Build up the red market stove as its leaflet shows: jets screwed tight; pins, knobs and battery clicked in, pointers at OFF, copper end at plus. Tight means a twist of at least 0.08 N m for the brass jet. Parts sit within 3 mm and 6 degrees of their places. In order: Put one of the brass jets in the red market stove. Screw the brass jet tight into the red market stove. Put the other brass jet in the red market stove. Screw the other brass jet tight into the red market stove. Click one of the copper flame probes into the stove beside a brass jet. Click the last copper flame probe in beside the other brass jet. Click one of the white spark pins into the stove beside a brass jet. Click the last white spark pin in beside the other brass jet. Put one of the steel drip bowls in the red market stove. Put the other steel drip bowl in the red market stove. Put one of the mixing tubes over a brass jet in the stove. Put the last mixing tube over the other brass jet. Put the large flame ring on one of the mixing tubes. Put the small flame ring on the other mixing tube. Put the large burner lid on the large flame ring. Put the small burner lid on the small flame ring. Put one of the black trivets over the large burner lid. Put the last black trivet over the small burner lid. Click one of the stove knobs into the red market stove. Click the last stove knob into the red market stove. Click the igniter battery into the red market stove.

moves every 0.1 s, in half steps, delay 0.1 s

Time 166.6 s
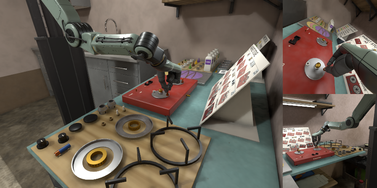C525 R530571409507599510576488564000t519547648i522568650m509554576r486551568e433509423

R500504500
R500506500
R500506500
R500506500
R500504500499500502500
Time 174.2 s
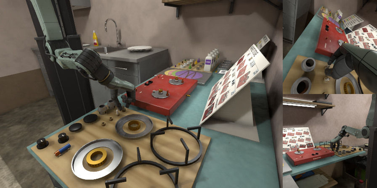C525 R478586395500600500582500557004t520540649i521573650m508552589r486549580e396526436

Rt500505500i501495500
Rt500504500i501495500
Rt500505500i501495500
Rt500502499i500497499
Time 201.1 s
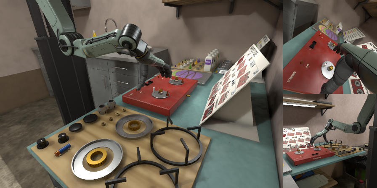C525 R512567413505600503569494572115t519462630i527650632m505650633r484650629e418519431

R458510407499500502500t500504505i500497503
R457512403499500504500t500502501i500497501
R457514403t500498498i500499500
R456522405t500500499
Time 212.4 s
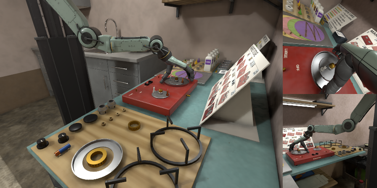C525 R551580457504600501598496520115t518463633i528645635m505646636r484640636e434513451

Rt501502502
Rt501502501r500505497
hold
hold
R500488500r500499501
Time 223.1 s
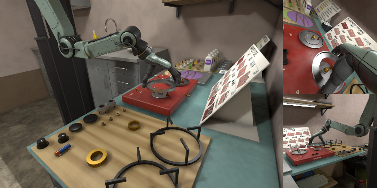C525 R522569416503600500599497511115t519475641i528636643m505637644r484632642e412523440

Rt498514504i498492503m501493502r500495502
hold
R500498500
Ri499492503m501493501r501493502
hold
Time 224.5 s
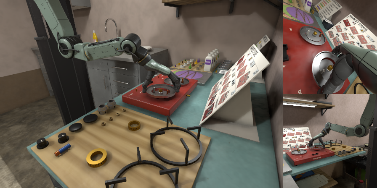C525 R522576416503600500599497510115t520475641i527636643m505637644r484632643e411524441

R500512500
R500514500
R500514500
R500510500t496513504
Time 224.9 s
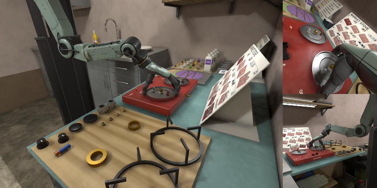C525 R522579416503600500599497510115t520475641i527636643m505637644r484632643e411524441

R498506499
hold
hold
hold
hold
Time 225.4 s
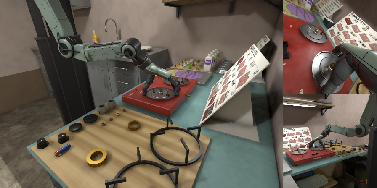C525 R522580416503600499599497510115t519475641i527636643m505637644r484632643e411524441

Rt499507503i500496502m500496501r501496501
Rt499500500i500500501m500500501r500500501
Rt500499500i500501500m500501500r500501500
Rt499500499i500501499m500501499r500501499
Rt499499499i500501498m500501498r500501499
R500502500t500499499m500501498r500501498
Rt503495496i500505495m500505495r500504497
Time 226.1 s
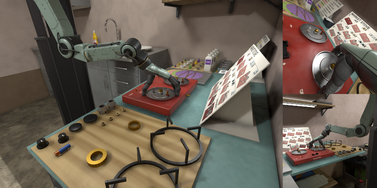C525 R522580416503600499599497510115t519473640i528638642m505639643r484635642e411524441

Rt501491494i500508493m500507493r500510492
Rt497491494m500507494r500508493
Rt498495497r500507494
Rt499500500r500505496
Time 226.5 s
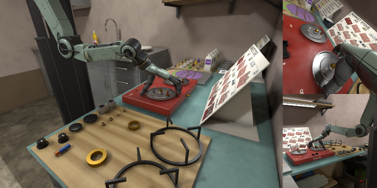C525 R522580416503600499599497510115t519464634i528646635m505646636r484643634e411524441

Rt501501501
Rt501501501
hold
hold
R500490500
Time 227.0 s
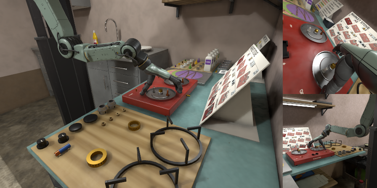C525 R522580416504600499599497510115t519465635i528646635m505647635r484647631e411524441

R500478500
R500464500
R500454500
R500460500
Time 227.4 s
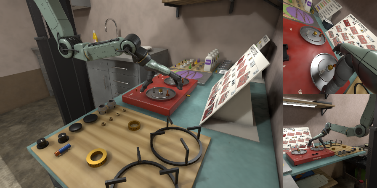C525 R522574416504600499599496510115t519465635i528646635m505647635r484647631e411524441

R500474500
R500488500
hold
R500498500
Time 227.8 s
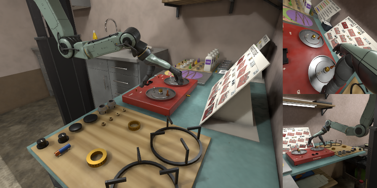C525 R522570416504600499599496510115t519465635i528646635m505647635r484647631e411523441

hold
R500500500
hold
Rt500501500i500499501
Rt500505504i501494506m501497503r500490504
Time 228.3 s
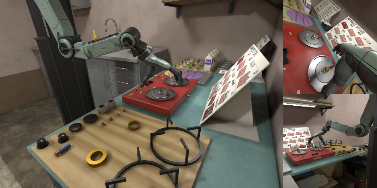C525 R522570416504600499599497510115t519465635i528646635m505647635r484647631e411523441

Rt502512508i502488510m502490508r499453506
Rt500518511i503482512m503485511r501411479
Rt499518509i502484509m502483511r503416453
Rt502512505m501487507r501450445
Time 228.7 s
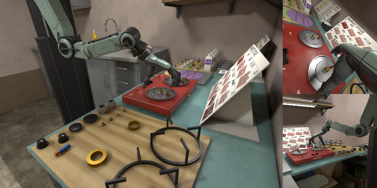C525 R522570416504600499599497510115t520478644i530633646m507636644r487577628e411523441

Rt500506502
Rr501498491
Rr501500496
hold
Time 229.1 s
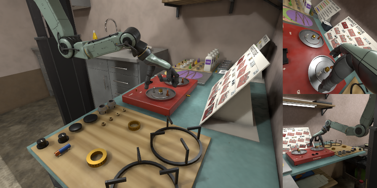C525 R522569416504600499599496510115t520487647i531626649m508626649r486548582e411523441

R500496500t500508501i500493501m500496500
R498484499t500511501i500490501m500493500r500500499
R492474499500498500500t500513501i500488501m500490500
R474468495500496500500t500512500i500490500m500490500
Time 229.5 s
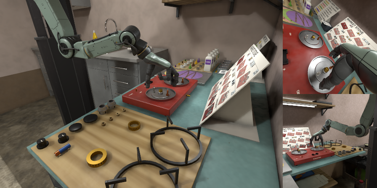C525 R522567416504600499599496510104t520496649i531617650m508621649r487548580e411523441

R453470490500492500500t500511500i500490500m500489500
R425486485501490503500t500511500i500489500m500489500
R407500483501488503500t500511500i500489500m500489500
R399508480501486503500t500511500i500489500m500489500
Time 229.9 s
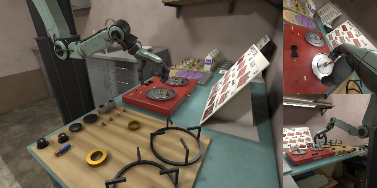C525 R509563414503600500599497516077t520510649i531604650m508607649r487548580e405525442

R395514479501484504500t500510500i500489500m500489500
R395522479499484504500t500503500i500495500m500489500
R399528480499486504500t500502500i500495500m500495500
R399534480501486504500t500502500m500495500
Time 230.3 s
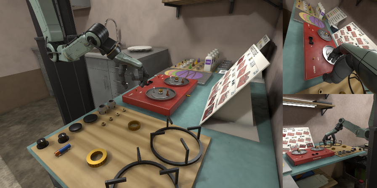C525 R487566410503600500596497528055t520519649i530593650m508594650r487548580e391528446

R403536482501486504500t500502500m501500500r500500499
R413532483501486504500t500499500r500500499
R431526487501490504500t500499500m501500500
R453520490499494504500t500506500i500497500m500497500r500500499
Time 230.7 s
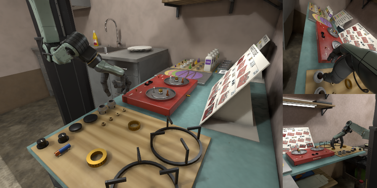C525 R467573406502600500593498537052t520520649i530591650m509592650r487548579e382529451

R472512495499496504500t500501500i501500500m499500500r500500501
R489504496t500501500i500501500m499499500r500500501
hold
hold
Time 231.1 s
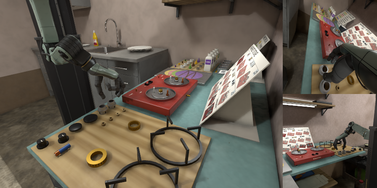C525 R462575405500600500592500539049t520522649i531590650m508591650r487548580e380530453

hold
hold
R500512500
R498522499500498500500
R498530499
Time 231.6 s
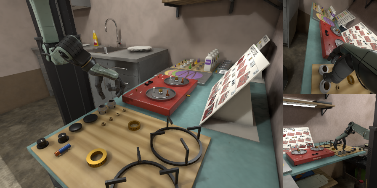C525 R462576405500600500592500539050t520522649i531591650m508591650r487548580e380530453

R500534500
R500528500
R500514500
R500504500
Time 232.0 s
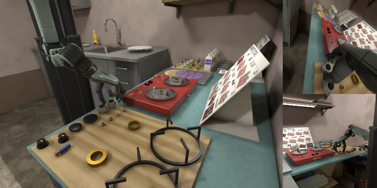C525 R461582405500600500592500540050t520522649i531591650m508591650r487548580e380530453

hold
Rt500501500i500498500m500499500
Rt500505500i500495500m500495500
Rt500508500i500491500m500492500
Rt500511500i500490500m500490500
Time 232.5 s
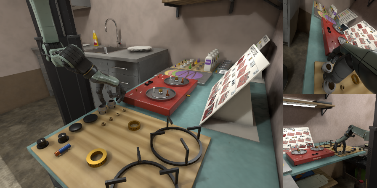C525 R461583405500600500592500540047t520523649i530589650m508589650r487548580e380530453

Rt500511500i500489500m500489500
Rt500510500i500489500m500489500
Rt500501499i500499499m500500499
Rt501508497i499498498m500498498r500500498
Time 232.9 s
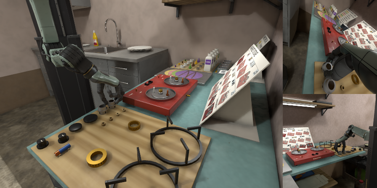C525 R462583405500600500592500540030t519530650i531579651m508580651r487548580e380530453

Rt502515496i499496498m500496497r500500496
Rt502515496i499493498
Rt501514497i499491498m500494498r500500496
Rm500493498r500500497
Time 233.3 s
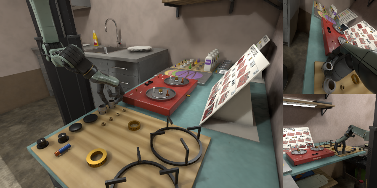C525 R461583405500600500592500540028t520533648i531581650m508580649r487548577e380530453

Rr500500497
Rm500494498r500500497
hold
Rr500501497
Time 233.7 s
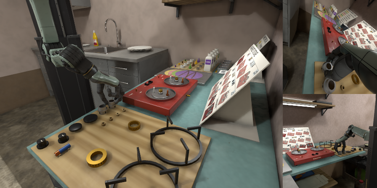C525 R461583405500600500592500540028t519532648i531580650m508579649r487548573e380530453

R500494500
R500488500r500501497
R500480500
R500474500t502514496r500501498
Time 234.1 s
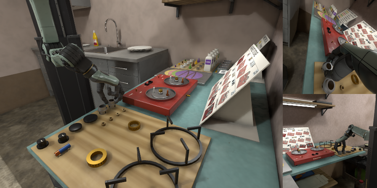C525 R461582405500600500592500540028t519532648i531580650m508579649r487549570e380530453

R500476500
R500482500
R500490500t502514497r500502499
hold
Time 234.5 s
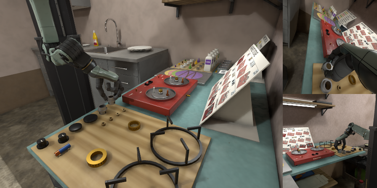C525 R461577405500600500592500540027t519533648i531580650m508579649r487550568e380530453

hold
hold
hold
R508492503
R516484508
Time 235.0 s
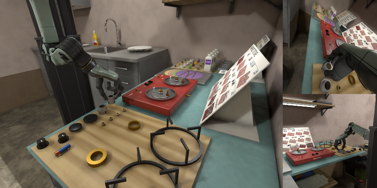C525 R461577405500600500592500540027t520533648i531580650m508579649r487552567e380530453

R530474517
R544466526
R563462538
R577462545
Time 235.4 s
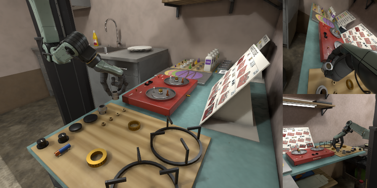C525 R468571409500600500592501540027t520533648i531580650m508579649r487552567e382529451

R585468548
R589474549
R590480552503500497500
R592486553
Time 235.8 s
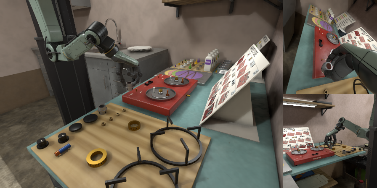C525 R486564419499600499592501540027t520533648i531580650m508579649r487552567e391529447

R592488553
R592490553
R592490553
R592490553
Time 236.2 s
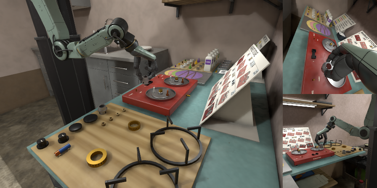C525 R506562431499600500592500540027t520533648i531580650m508579649r487552567e404526444

R590490552
R591490550
R593490551501502496500
R593490551
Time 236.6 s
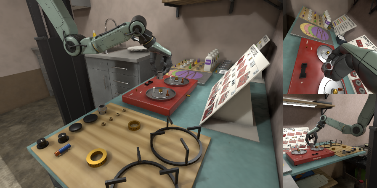C525 R526560442499600501592500540027t520533648i531580650m508579649r487552567e419521444

R585492548
R576496543
R557508532t503514497i498491498
R536522519
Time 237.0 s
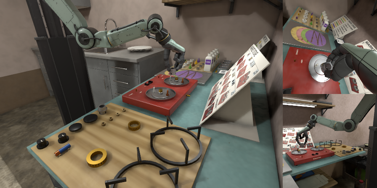C525 R545558453500600501592500539027t520533648i531580650m508579649r487552567e435513447

R516528508
R506524502
hold
R499504497
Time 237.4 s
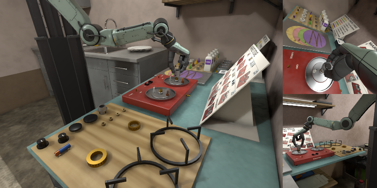C525 R550563456500600501592499539028t521533649i530580650m508579649r487552567e439510448

hold
hold
hold
R501506498502500501500
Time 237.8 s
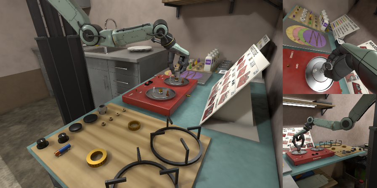C525 R550564456501600501592499539028t521533649i530580650m508579649r487552567e439510448

R501514498
R501518498501500503500
R498518499
R500516500
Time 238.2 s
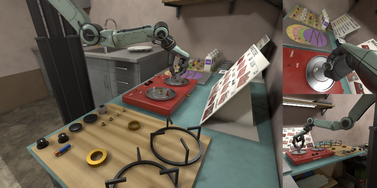C525 R551567455499600502592500539028t521533649i530580650m508579649r487552567e439510447

R500516500
R500514500
R498516499t501514496
hold
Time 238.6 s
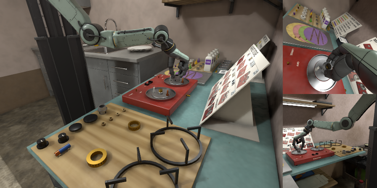C525 R550570455499600502592500539028t521533649i530580650m508579649r487552567e440510447

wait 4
Rt500507499i500495499m500498500
R501502498t500499500i500499500m500499500
Ri500501500m500501500
hold
Rt500500499i499501500m500502500
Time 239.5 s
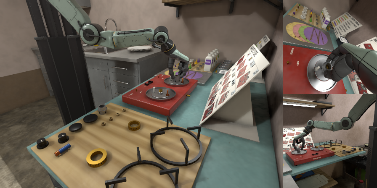C525 R551571455500600502592499539031t521531649i531581650m508579649r487552567e440510447

Rt500499500i500501500m500502500
Rt500495500i500505500m500506500r500500501
Rt499493501i500508500m500509501r500498505
Rt499495500i500506499m500510501r500498506
Ri500502499m500506501r500499506
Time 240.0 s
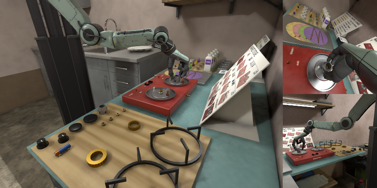C525 R550571455499600502592500539042t520525649i531588650m508586649r487551570e439510447

Ri500499500m500501501r500499507
Rm500498500r500499506
Rr500498505
hold
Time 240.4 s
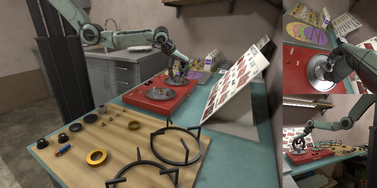C525 R550571455499600502592500539045t520524648i531588650m508589650r487549578e440510447

hold
R500488500
R498476499t500498500i500502500m500502500
R489462494t500497500i500503500m500503500
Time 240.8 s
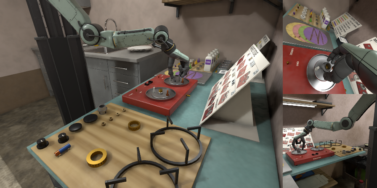C525 R551570455500600502592500539044t520524648i531588650m508588650r487548579e439510447

R477456486500498500500
R455470472
R436490459500496500500
R420504449499494502500
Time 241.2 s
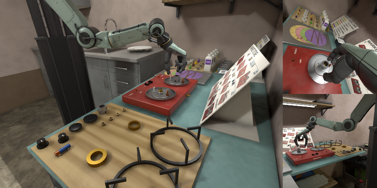C525 R543563451500600502591499540050t520522648i531591650m508591650r487548579e435513446

R414506443499494502500
R412510442499494502500
R411512444
R410512442499496502500
